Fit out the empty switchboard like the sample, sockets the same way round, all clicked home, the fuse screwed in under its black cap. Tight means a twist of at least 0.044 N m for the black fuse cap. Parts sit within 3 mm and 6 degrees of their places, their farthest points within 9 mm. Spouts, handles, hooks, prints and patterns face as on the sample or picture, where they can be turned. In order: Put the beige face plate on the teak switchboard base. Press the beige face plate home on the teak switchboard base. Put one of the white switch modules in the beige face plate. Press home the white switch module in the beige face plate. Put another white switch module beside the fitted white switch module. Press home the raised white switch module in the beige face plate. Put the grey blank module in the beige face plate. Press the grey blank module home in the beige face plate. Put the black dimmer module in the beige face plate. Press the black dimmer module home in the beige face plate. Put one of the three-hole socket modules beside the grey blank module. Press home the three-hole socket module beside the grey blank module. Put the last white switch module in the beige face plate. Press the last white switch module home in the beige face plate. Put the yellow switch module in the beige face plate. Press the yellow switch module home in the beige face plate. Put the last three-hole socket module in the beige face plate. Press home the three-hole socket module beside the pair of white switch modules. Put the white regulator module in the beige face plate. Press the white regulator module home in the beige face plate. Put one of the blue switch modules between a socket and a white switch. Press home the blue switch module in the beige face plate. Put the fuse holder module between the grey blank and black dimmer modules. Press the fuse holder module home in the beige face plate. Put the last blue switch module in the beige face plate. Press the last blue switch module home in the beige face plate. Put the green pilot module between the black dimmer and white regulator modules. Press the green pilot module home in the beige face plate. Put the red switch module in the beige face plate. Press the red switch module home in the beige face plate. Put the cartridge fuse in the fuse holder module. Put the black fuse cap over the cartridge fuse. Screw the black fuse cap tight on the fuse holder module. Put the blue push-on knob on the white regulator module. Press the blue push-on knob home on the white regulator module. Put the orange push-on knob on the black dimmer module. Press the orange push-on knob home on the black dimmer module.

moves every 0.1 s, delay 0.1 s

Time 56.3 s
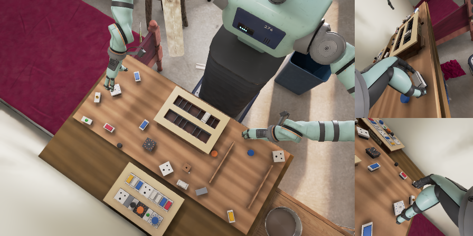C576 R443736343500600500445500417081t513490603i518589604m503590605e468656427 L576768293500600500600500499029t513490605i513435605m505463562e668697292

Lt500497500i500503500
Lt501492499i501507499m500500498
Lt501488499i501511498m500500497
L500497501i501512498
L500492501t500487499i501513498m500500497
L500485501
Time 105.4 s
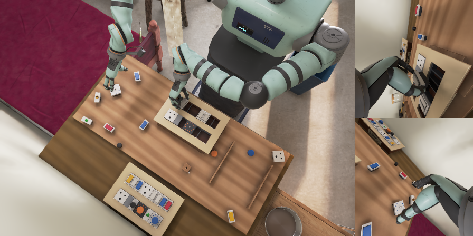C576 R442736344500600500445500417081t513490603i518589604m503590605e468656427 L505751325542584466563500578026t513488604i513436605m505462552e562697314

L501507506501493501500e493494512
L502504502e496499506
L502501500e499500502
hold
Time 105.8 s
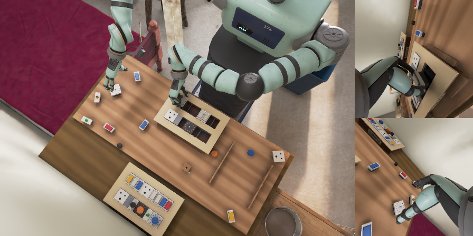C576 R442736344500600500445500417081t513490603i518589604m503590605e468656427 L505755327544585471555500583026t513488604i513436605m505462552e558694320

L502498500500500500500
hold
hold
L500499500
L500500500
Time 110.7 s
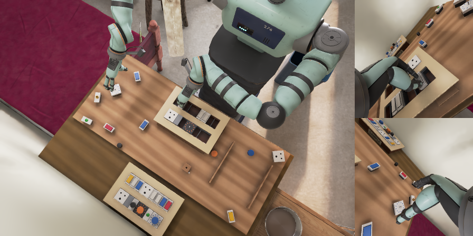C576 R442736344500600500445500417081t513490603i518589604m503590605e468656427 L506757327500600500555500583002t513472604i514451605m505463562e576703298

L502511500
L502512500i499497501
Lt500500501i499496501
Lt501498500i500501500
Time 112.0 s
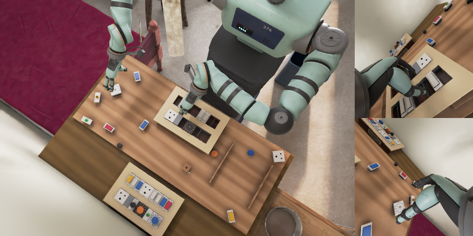C576 R442736343500600500445500417081t513490603i518589604m503590605e468656427 L510754318498600500552501585035t513493605i513427606m505463562e583701293

L521499451501493501500
L521499451501491501500
L521499452500490501500
L522499452500489501500
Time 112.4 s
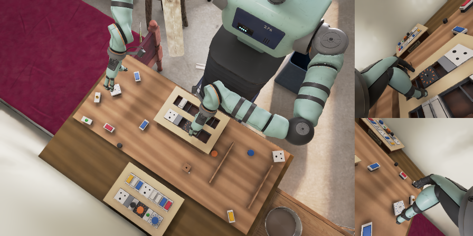C576 R442736343500600500445500417081t513490603i518589604m503590605e468656427 L519754297496600501543500590038t513495605i513426606m505463562e598701285

L522498452501488502500
L522499452501486503500
L522499451500485502500
L522499451500485502500
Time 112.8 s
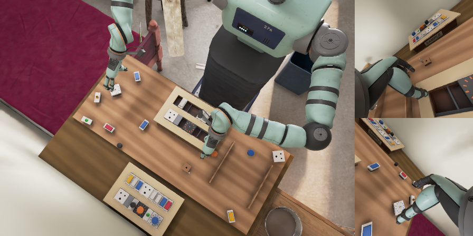C576 R442736344500600500445500417081t513490603i518589604m503590605e468656427 L528754275493600502525500597038t513495605i513426606m505463562e610701281

L521498452500486503500
L521498452499488502500
L521499452499489502500
L521499452500489502500
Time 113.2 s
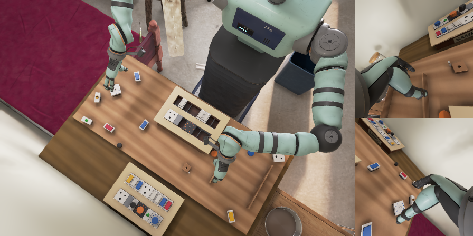C576 R442736343500600500445500417081t513490603i518589604m503590605e468656427 L536754253490599501505500600038t513495605i513426606m505463562e617702280

L521499452500491502500
L522500452499492501500
L521501453499493501500
L518505458499495501500
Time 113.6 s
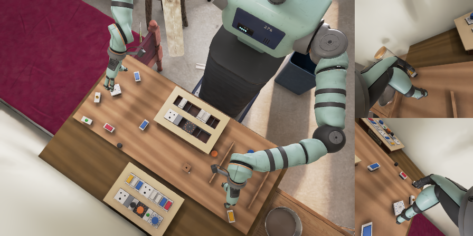C576 R442736343500600500445500417081t513490603i518589604m503590605e468656427 L545754231488599499490499599038t513495605i513426606m505463562e620703280

L516509465499496501500
L511512476
L507513486499499500500
L503510494499499500500
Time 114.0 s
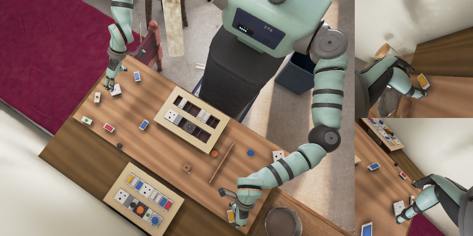C576 R442736343500600500445500417081t513490603i518589604m503590605e468656427 L552758215486599499484499599038t513495605i513426606m505463562e617705280

L501506500
hold
hold
hold
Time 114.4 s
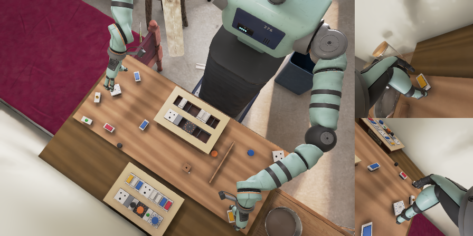C576 R442736343500600500445500417081t513490603i518589604m503590605e468656427 L553762214487599498483500599038t513495605i513426606m505463562e616707281

hold
hold
L500498501
L499498501
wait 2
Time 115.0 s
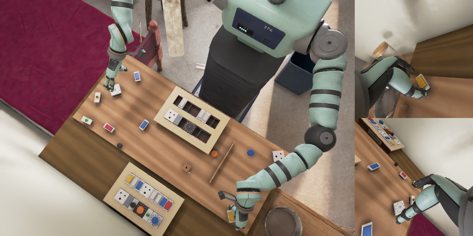C576 R442736343500600500445500417081t513490603i518589604m503590605e468656427 L552762214486599498483500599038t513495605i513426606m505463562e616707281

hold
L501503501
L501508501
L501509501
L501509501t500497500i500502500
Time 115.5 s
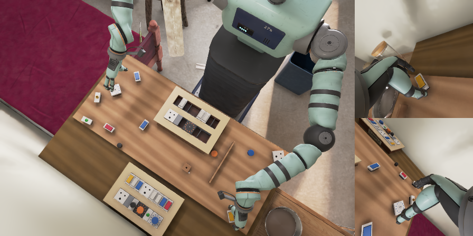C576 R442736343500600500445500417081t513490603i518589604m503590605e468656427 L552764214486599498483500599038t513495605i513426606m505463562e615708281

L501507501t500494500i500504500
L501503501i500504500
L501501501t500496500i500504500
L501500501t500496500i500505500
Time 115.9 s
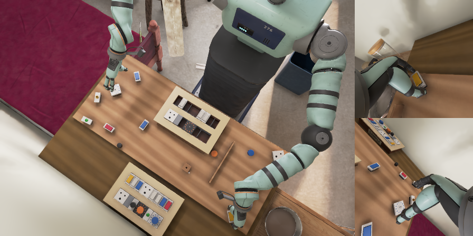C576 R442736343500600500445500417081t513490603i518589604m503590605e468656427 L552767213487599498483500599032t513491605i513430606m505463562e614710282

hold
L501499501t500497500i500505500
Lt500498500i500503500
Lt500493499i500507499m500500498
Lt500488498i501511498m500500497
L501497502i501512498
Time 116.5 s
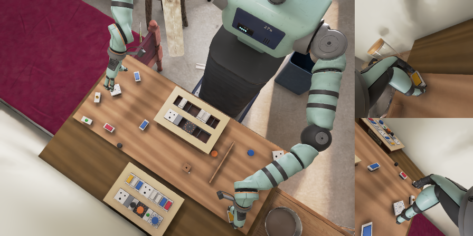C576 R442736343500600500445500417081t513490603i518589604m503590605e468656427 L552768213487599498483500599026t513487605i513434605m505463561e614711282

L501492502t500487498i501513498m500500497
L501484502t501487498
L499473505500501500500m500500497e503485497
L497463510
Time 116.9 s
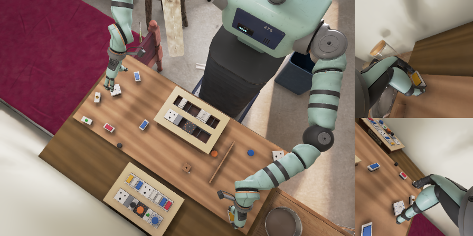C576 R442736343500600500445500417081t513490603i518589604m503590605e468656427 L552763214486599498483500599025t513487604i512435605m505463558e615709281

L493463519500502500500
L489470528500503500500m500500498
L485481537500504500500
L482491544500505500500
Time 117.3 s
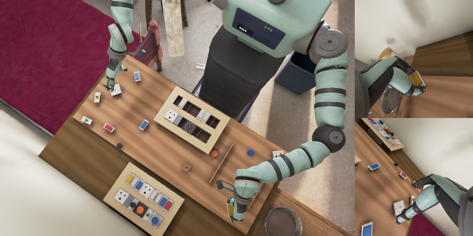C576 R442736343500600500445500417081t513490603i518589604m503590605e468656427 L548750224486599498487501599025t513487604i512435605m505463555e619701280

L480497548501507500500m500499498
L479499550501508500500
L478499550501509500500
L479499550501510500500e489498501
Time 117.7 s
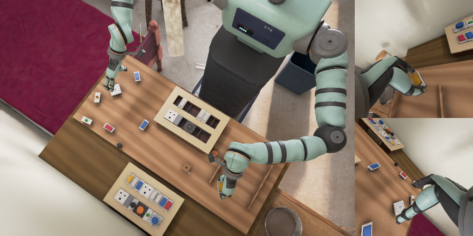C576 R442736343500600500445500417081t513490603i518589604m503590605e468656427 L539749244486599499497501600026t513487604i512435605m505462553e619701280

L479499550501511500500
L479499549500512500500
L479499549500513500500
L479499549501514500500
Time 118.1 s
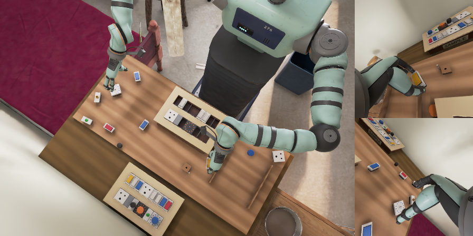C576 R442736343500600500445500417081t513490603i518589604m503590605e468656427 L529749266486599501515501599026t513487604i512435605m505462553e614700280

L480499549501514500500
L480498549501513500500
L480498549501512500500
L480499548500511500500
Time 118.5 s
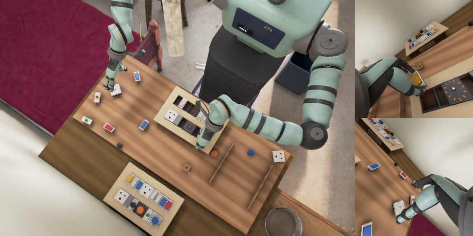C576 R442736343500600500445500417081t513490603i518589604m503590605e468656427 L520749288487599505534500594026t513487604i512435605m505462553e606701282

L480499548500510500500
L480498549501509501500
L480498549501507501500
L480499547500506500500
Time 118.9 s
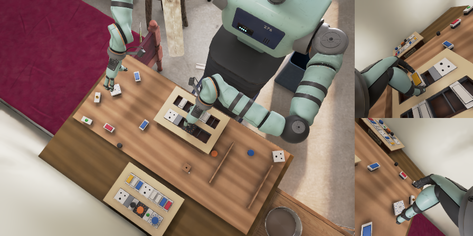C576 R442736344500600500445500417081t513490603i518589604m503590605e468656427 L510749309488599507548500588026t513487604i512435605m505462553e593702287

L483500542500506500500
L486502537500505501500
L490506527
L494509517501502500500
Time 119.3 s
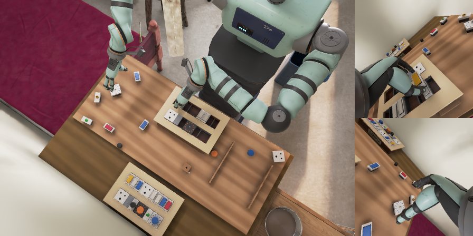C576 R442736344500600500445500417081t513490603i518589604m503590605e468656427 L502750327488599507554501584026t513487604i512435605m505462553e579702295

L498507508
L501504503
hold
hold
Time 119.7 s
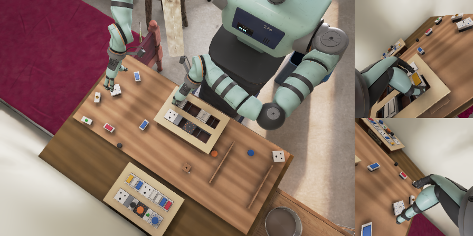C576 R442736343500600500445500417081t513490603i518589604m503590605e468656427 L501753330489599508555500583026t513487604i512435605m505462553e576704298

L501499500
hold
hold
L501501500
L501504500
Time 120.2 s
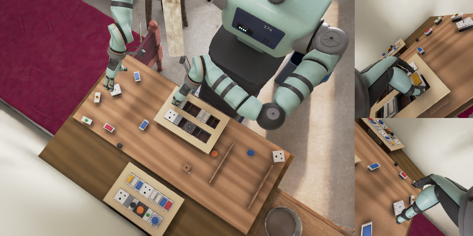C576 R442736344500600500445500417081t513490603i518589604m503590605e468656427 L501754330489599508555500583026t513487604i512435605m505462553e576704298

L501505501
L501505501
L502504500
L502502500
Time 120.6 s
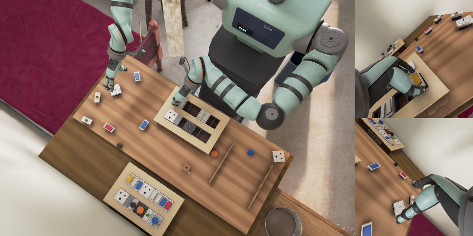C576 R442736344500600500445500417081t513490603i518589604m503590605e468656427 L501756330489599508555500583026t513487604i512435605m505462553e576706299

hold
Lt500487498i502513498
hold
hold
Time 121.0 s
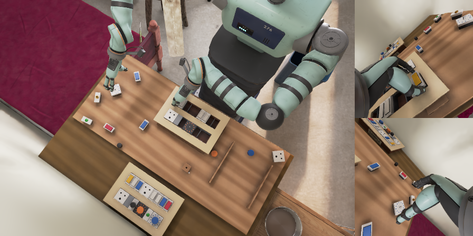C576 R442736344500600500445500417081t513490603i518589604m503590605e468656427 L501757330489599508555500583026t513487604i513435605m505462553e576707299

L501499500
hold
L502502501
L502504501500499500500t501490499i501510499
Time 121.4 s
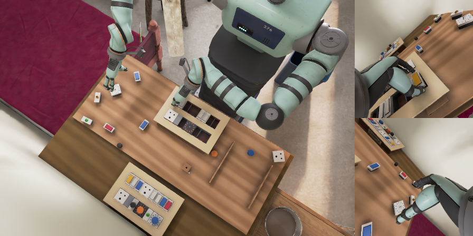C576 R442736344500600500445500417081t513490603i518589604m503590605e468656427 L501757330489599508555500583026t512487604i513435605m505462553e576707299

Lt500497500i500503500
Lt500501500i500499500
Lt500501500i500499500
Lt500502500i500498500
Lt500502500i500498500
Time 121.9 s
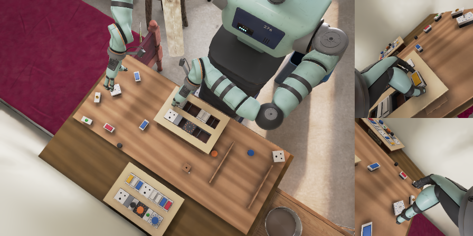C576 R442736344500600500445500417081t513490603i518589604m503590605e468656427 L501759330489599508555500584029t512488604i513433605m505462553e576708299

Lt500506500i500495500m500500501
Li500493500m500501504
L501497500499500499500i500495500m500502506
L500490501495500494500t501502500i500499500m500501506
L500484502492500490500t501496500i500503500m500500506
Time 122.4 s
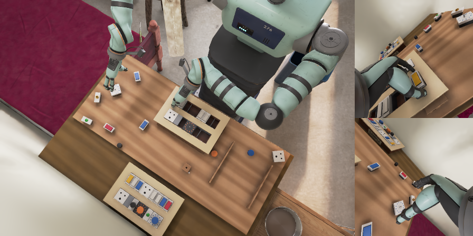C576 R442736344500600500445500417081t513490603i518589604m503590605e468656427 L501759330489599507555500584037t512494604i513426605m505463557e576707299

L500487502495500492500t501490500i500508500
L501493501t500488500i499512500
Lt500489500i500512500
Lt500491500i500512500
